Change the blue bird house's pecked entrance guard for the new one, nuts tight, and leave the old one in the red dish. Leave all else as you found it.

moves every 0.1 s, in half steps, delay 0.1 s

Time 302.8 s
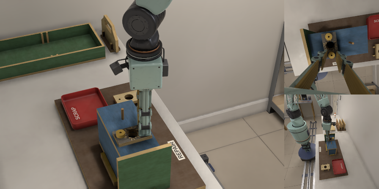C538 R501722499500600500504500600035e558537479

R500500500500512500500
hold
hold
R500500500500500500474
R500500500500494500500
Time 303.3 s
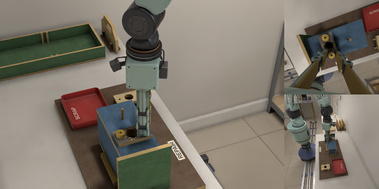C538 R501723499500600500509500600035e558537479

R500500500500466500500
R500500500500436500500
R500500500500424500500
R500500500500420500500
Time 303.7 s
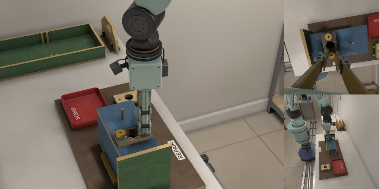C538 R501723499500600500477500597024e558537479

R500500500500420500500
R500500500500420500500
R500500500500420500500
R500500500500422500500
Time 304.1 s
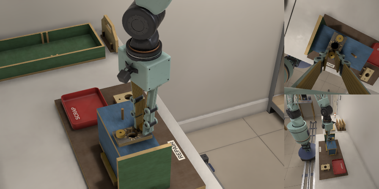C538 R501722499500600500426500567024e558537479

R500500500500422500500
R500500500500420500500
R500500500500420500500
R500500500500420500500
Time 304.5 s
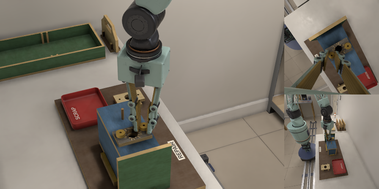C538 R501722499500600500401500513024e558537479

R500500500500420500500
R500500500500422500500
R500500500500422500500
R500500500500420500500
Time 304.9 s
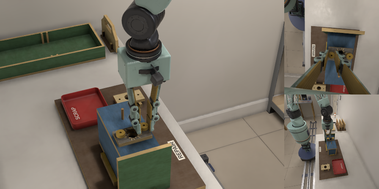C538 R501722499500600500411500455024e558537479

R500500500500420500500
R500500500500420500500
R500500500500420500500
R500500500500420500500
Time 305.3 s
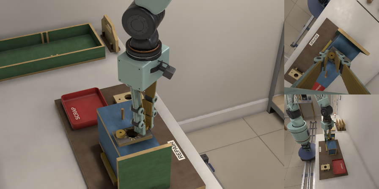C538 R501722499500600500453500412024e558537479

R500500500500422500500
R500500500500422500500
R500500500500420500500
R500500500500420500500
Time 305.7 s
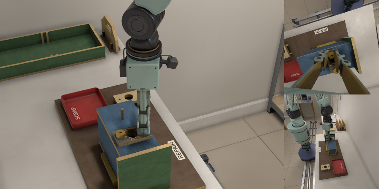C538 R501722499500600500510500401024e558537479

R500500500500420500500
R500500500500422500500
R500500500500422500500
R500500500500420500500
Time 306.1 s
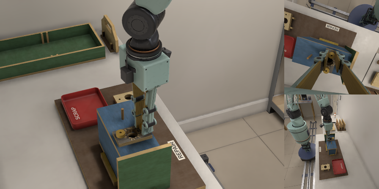C538 R501722499500600500565500424024e558537479

R500500500500420500500
R500500500500420500500
R500500500500420500500
R500500500500420500500
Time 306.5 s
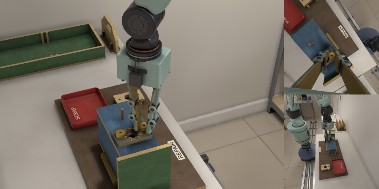C538 R501722499500600500597500475024e558537479

R500500500500422500500
R500500500500422500500
R500500500500420500500
R500500500500420500500
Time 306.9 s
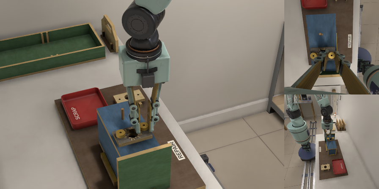C538 R501722499500600500596500527024e558537479

R500500500500422500500
R500498500500432500500
R500492500500460500500
R500488500
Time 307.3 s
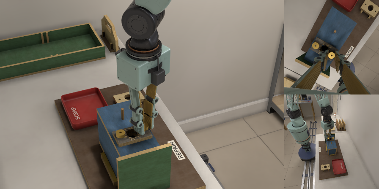C538 R501722499500600500564500577024e559536479

R500486500
R500490500
R500494500
hold
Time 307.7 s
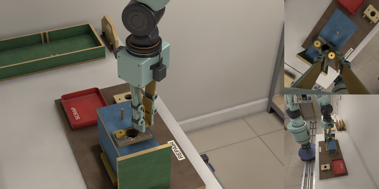C538 R501719499500600500562500578024e561535478

hold
R503490501500510500500
R504478505500522500500
R513470514500540500500
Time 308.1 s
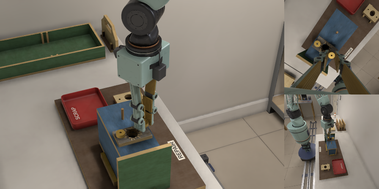C538 R501719499500600500565500576024e561535478

R523474524500554500500
R536484538500564500500
R544496545500568500500
R546504549501568497500
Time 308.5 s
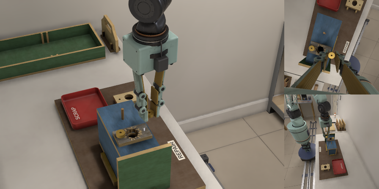C538 R507713505499600499591501541024e570531481

R544510545501568497500
R536520538503568496500
R528534531503568496500
R518554518503568496500
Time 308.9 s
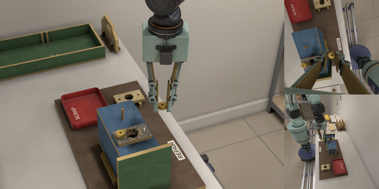C538 R516717515499600499599500489024e570532487

R510568511502568499500
R504578505502568499500
R503582501502568499500
R500584500503570501500
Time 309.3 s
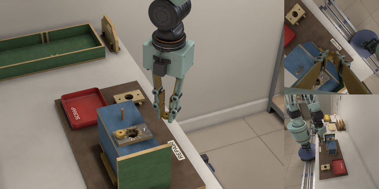C538 R518730517501600499585499447024e562538493

R500584500503568501500
R502584499501560502500
R501584497501550502500
R500568500501530502500
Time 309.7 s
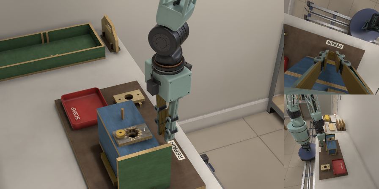C538 R518751517501600500545499411024e543554503

R500548500
R500532500
R500522500
R500516500
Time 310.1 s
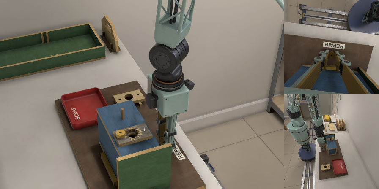C538 R518761517500600500537500407024e537561506

R500512500500500500520
hold
R500502500
hold
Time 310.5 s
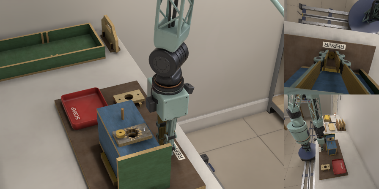C538 R518763517500600500537500407037e536562507

R500502500
hold
hold
hold
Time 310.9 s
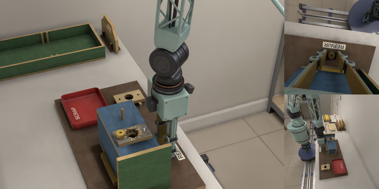C538 R518763517500600500537500407043e536562507

R500488500
R500468500500504500500
R500444500500520500500
R500430500500538500500
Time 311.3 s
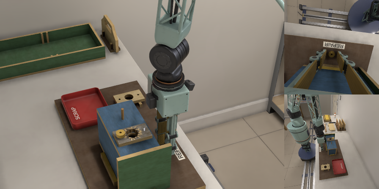C538 R518756517500600500531500405044e541557504

R500426500500554500500
R500428500499564498500
R498430501499568498500
R500430500499570498500
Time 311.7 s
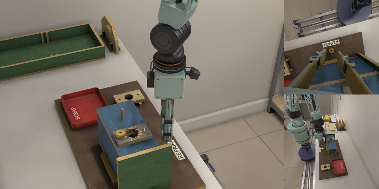C538 R518742517500600500493500400044e550547499

R502430499499570498500
R500432500499568498500
R497434499500568500500
R496436497500570500500
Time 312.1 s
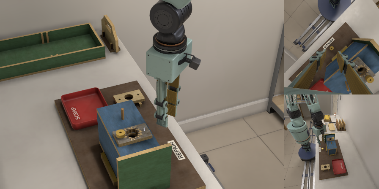C538 R518725517500600501438500421044e565536490

R488442493499570498500
R477454484497568499500
R463468474497568499500
R453478467500568500500
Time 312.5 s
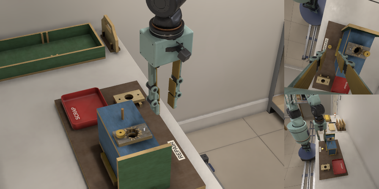C538 R513715513500600500407500463044e571531484

R443488461500568500500
R439494456498566501500
R434498454498566501500
R432500451498568501500
